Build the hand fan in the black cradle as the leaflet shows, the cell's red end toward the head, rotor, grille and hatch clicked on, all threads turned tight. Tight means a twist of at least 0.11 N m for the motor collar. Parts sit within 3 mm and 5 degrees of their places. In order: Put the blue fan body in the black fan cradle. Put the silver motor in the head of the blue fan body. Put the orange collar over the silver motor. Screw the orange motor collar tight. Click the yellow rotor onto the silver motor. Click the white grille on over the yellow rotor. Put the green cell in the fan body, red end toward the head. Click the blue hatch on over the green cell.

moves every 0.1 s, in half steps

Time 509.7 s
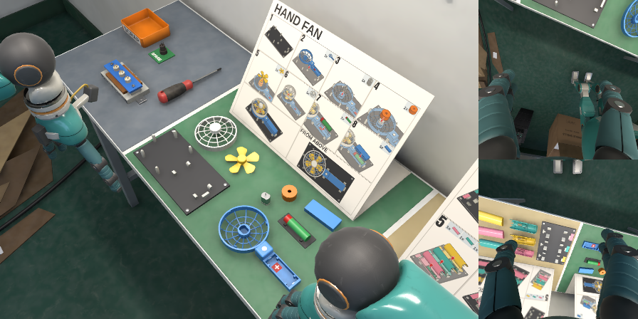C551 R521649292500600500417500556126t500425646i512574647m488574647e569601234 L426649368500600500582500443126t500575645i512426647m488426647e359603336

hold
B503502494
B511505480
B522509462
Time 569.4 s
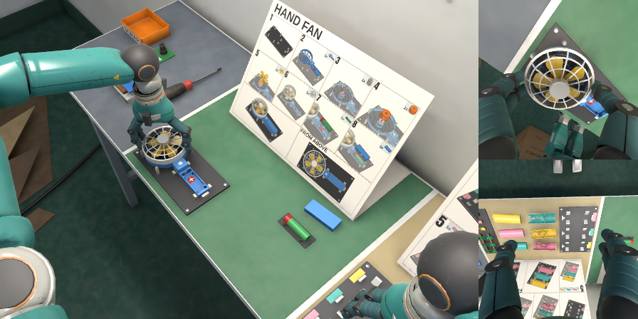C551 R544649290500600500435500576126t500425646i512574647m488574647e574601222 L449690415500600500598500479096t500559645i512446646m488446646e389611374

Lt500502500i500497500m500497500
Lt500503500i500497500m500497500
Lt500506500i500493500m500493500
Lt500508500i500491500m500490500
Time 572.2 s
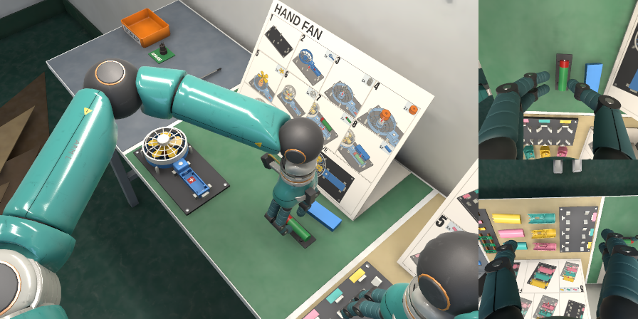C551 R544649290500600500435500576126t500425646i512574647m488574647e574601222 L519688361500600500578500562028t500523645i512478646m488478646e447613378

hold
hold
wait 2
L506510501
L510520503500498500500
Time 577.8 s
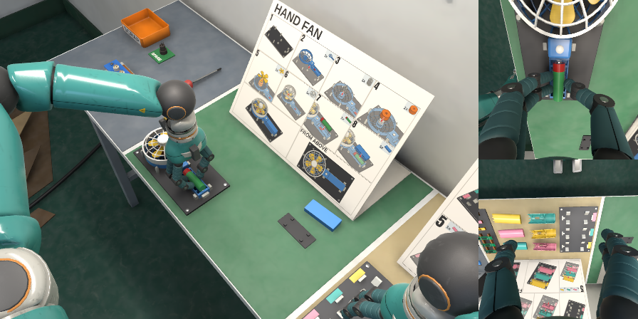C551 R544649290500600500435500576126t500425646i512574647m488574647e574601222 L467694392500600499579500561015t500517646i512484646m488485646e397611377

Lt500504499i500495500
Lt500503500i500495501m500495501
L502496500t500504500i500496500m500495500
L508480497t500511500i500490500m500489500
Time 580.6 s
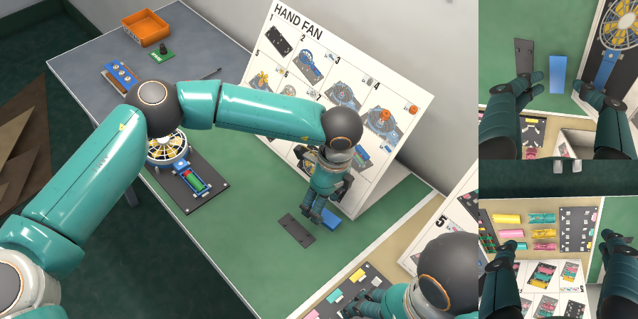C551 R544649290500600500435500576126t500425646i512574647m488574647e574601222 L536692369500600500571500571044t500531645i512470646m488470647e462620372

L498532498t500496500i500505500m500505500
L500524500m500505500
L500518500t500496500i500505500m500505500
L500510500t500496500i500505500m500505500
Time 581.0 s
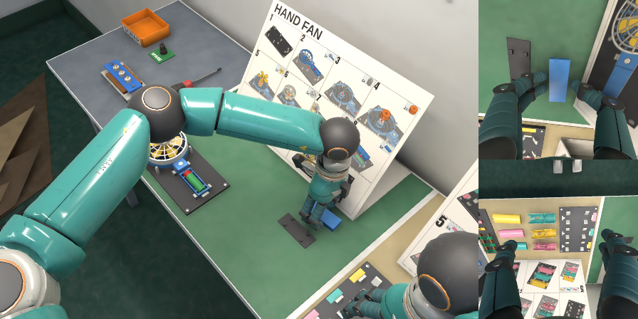C551 R544649290500600500435500576126t500425646i512574647m488574647e574601222 L536698369500600500570500571036t500528645i512475646m488475647e462622372

L500504500t500496500m500505500
Lt500496500i500505500m500505500
Lt500496500i500505500m500505500
Lt500501500i500501500m500501500
Lt500489496i500508497m500509497
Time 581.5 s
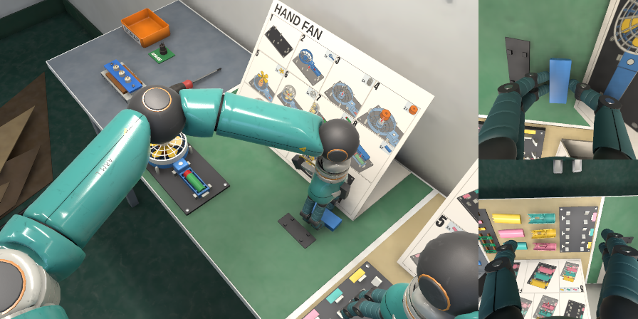C551 R544649290500600500435500576126t500425646i512574647m488574647e574601222 L536698369500600500570500571028t500524645i512480647m488480647e462623372

Lt500477490i500517493m500517493
Lt500469485i500523490m500523490
Lm500523490
hold
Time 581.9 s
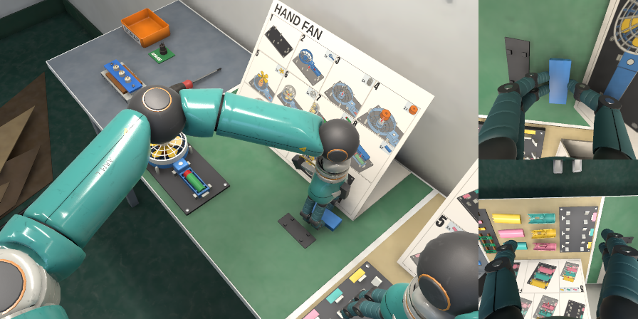C551 R544649290500600500435500576126t500425646i512574647m488574647e574601222 L536698369500600500570500571024t500521644i512481646m488481646e462623372

Lm500524490
L500496500t500472487
L492482501
L479468507
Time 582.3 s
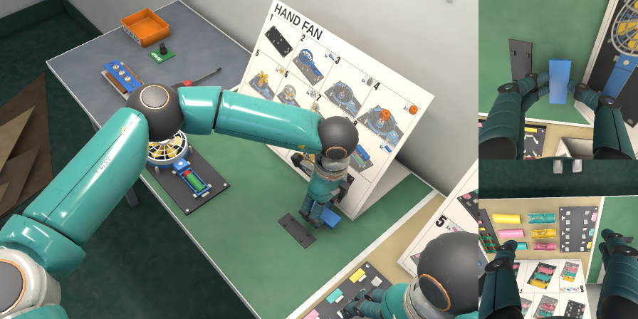C551 R544649290500600500435500576126t500425646i512574647m488574647e574601222 L535697369500600500570500571024t500521644i512481646m488481646e462622373

L446466517500502500500e443470524
L411470530500504500500e414468534
L390478537500506500500e394472535
L382482540498508500500e385476528
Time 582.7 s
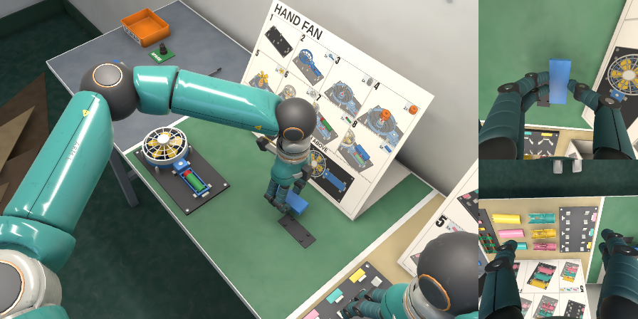C551 R544649290500600500435500576126t500425646i512574647m488574647e574602222 L515690376501600501573499569024t500521644i512481646m488481646e445616379

L380486539498508502500
L380488539500508502500
L378492539500508502500
L380488541498508500500
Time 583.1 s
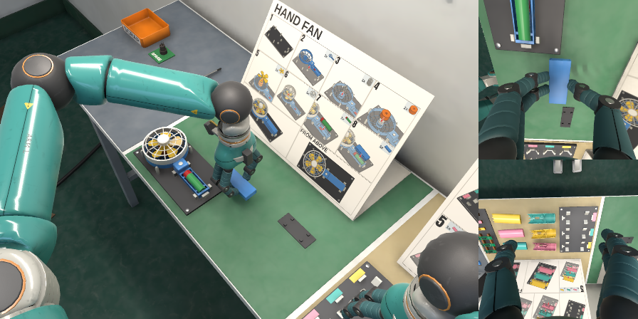C551 R544649290500600500435500576126t500425646i512574647m488574647e574601222 L489687385500600501577499564024t500521644i512481646m488481646e419612381

L382494538498506500500
L390500535500504502500
L419510527
L448518519500502500500
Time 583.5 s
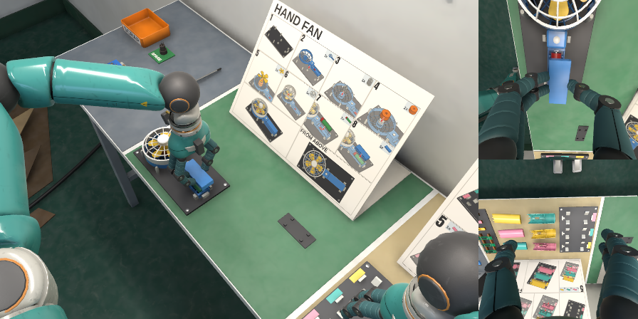C551 R544649290500600500435500576126t500425646i512574647m488574647e574601222 L468688391500600500578500562024t500521644i512481646m488481646e398610377

L475518509
L492510503
L500504500500500502500
hold
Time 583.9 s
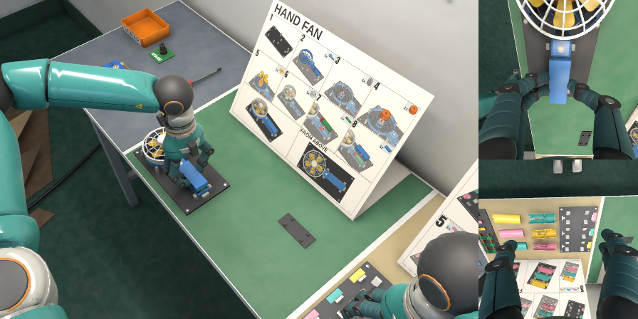C551 R544649290500600500435500576126t500425646i512574647m488574647e574601222 L466690392500600500579500561024t500521644i512481646m488481646e395611376

hold
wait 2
L502502500496500503500
L504506501494498503500
L502510502494498503500
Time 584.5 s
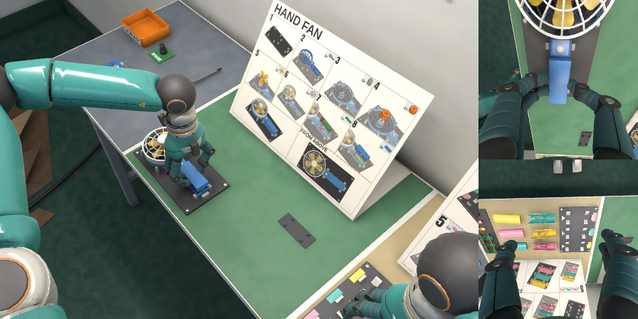C551 R544649290500600500435500576126t500425646i512574647m488574647e574601222 L467691392499600498579502562024t500521644i512481646m488481646e397611377

L500512500
L498514500
L500516500
L500516500
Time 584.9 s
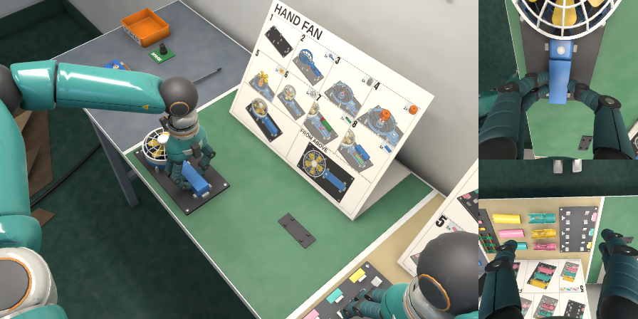C551 R544649290500600500435500576126t500425646i512574647m488574647e574601222 L467693392498600497578504562024t500521644i512481646m488481646e398612378

L500516500
L500522500
L500528500
L500530500
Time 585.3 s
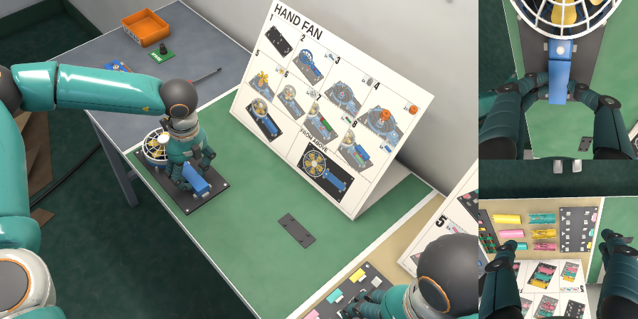C551 R544649290500600500435500576126t500425646i512574647m488574647e574601222 L467694392499600497578503562023t500521644i512480645m488480646e398612378

L500530500
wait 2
L500522500
L498514498
L500508498
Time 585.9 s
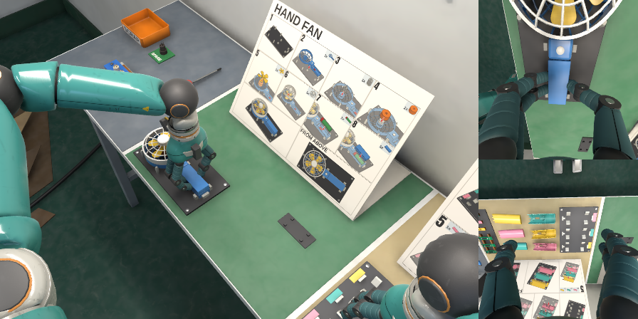C551 R544649290500600500435500576126t500425646i512574647m488574647e574601222 L467694393498600497578503562023t500520643i512480645m488480646e398612378

L500502498
L500498498
L500494500
hold
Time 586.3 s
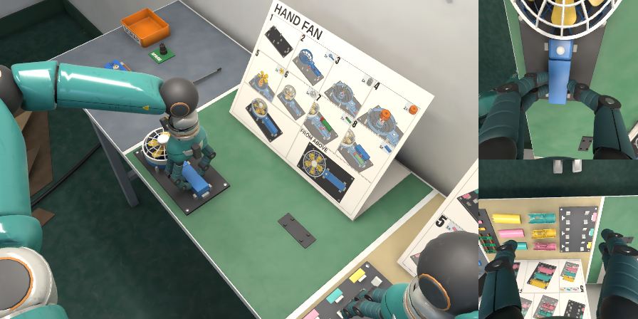C551 R544649290500600500435500576126t500425646i512574647m488574647e574601222 L467693392498600497578504562024t500521644i512480646m488480646e398612378

hold
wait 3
L500502500t500485494i500512496m500512496
L500506500t500501500i500501500m500501500
Lt500501500i500499500m500499500
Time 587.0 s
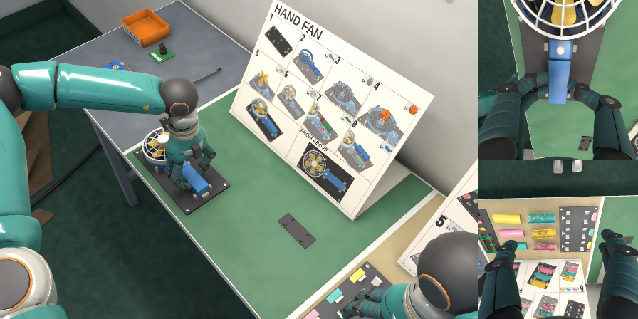C551 R544649290500600500435500576126t500425646i512574647m488574647e574601222 L467694392498600497578503562025t500522644i512480646m488480646e398612378

Lt500502500i500497500m500497500
Lt500503500i500496500m500496500
Lt500505500i500494500m500493500
L500500498t500506501
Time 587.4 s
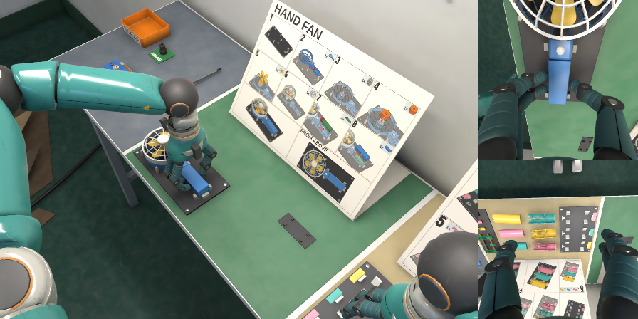C551 R544649290500600500435500576126t500425646i512574647m488574647e574601222 L467694393498600497578503562033t500526644i512475646m488475646e398612378

L500496498t500504501i500496500
L500478500
L500460500t500505500i500495500m500495500
L499436496t500513500i500487500m500487500
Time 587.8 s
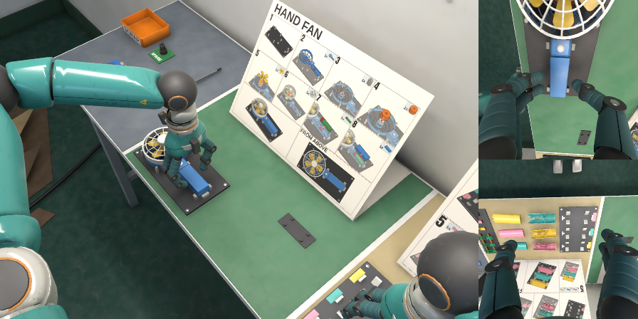C551 R544649290500600500435500576126t500425646i512574647m488574647e574601222 L467688392498600497578503562045t500532645i512470646m488469646e397611377

L498420488t500521500i500479500m500480500
L497416476t500520500i500479500m500480500
L495424466m500486500
L495444464i500493500
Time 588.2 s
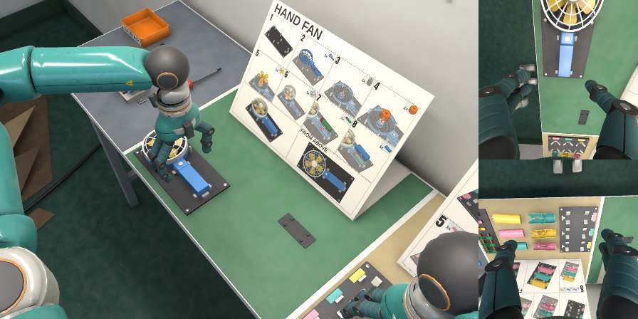C551 R544649290500600500435500576126t500425646i512574647m488574647e574601222 L466671387498600497578503562087t500552645i512449646m488449647e393608375

L494464471
L496484484
hold
hold
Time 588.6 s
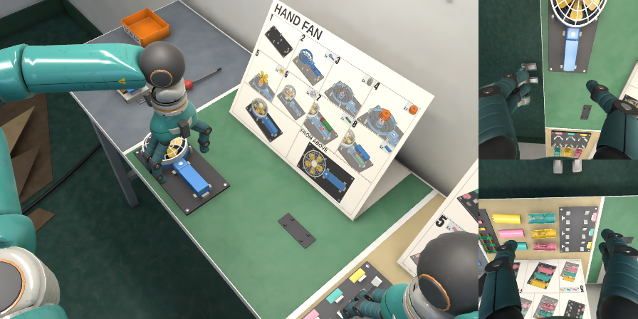C551 R544649290500600500435500576126t500425646i512574647m488574647e574601222 L465668384498600497578503562089t500553645i512447647m488447647e392607374

L502500500
hold
L500500500
hold
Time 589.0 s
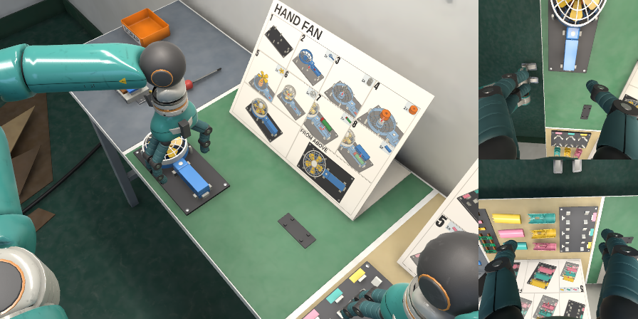C551 R544649290500600500435500576126t500425646i512574647m488574647e574601222 L465667384498600497578503562089t500553645i512447647m488447647e392607374

hold
hold
hold
hold
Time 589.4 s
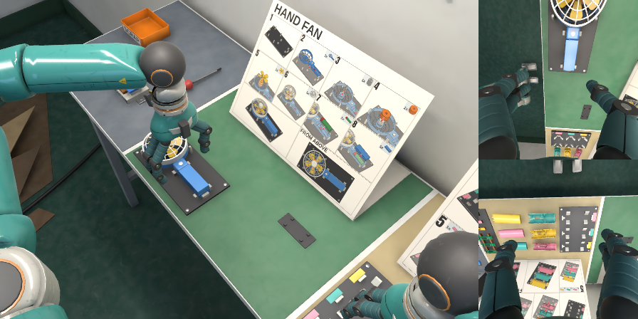C551 R544649290500600500435500576126t500425646i512574647m488574647e574601222 L465668384498600497578503562089t500553645i512447647m488447647e392607374

done
